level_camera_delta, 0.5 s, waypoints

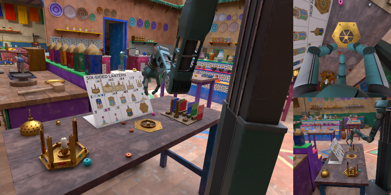R 29 263 992, -3 100 5, 59 6 -81, 32, tips 0 -24 152, 21 12 152, -21 12 153. Base. Camera 466, 2 29 96, 100 -6 0

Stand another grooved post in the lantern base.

R681507600495545497501t500499500i500499501m501499500 B500500500
